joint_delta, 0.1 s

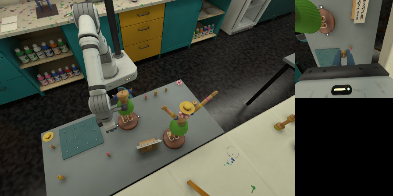R joints 18 24 97 0 59 77, 571 -164 963, 0 0 -100, 100 -8 0, 16. Torso joints 425. Base. Camera 924 -171 1662, -49 30 -82, 51 86 1

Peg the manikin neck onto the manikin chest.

R470445507503550529484 B500500500
